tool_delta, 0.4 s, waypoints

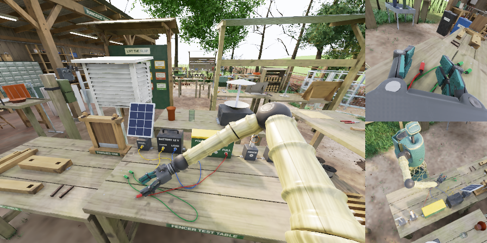R -203 590 427, -85 37 -36, -39 1 92, 63. Head -10 26. Camera 656, 0 44 90, 100 0 0

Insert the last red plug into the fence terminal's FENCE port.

R499501502499500500500 E501500
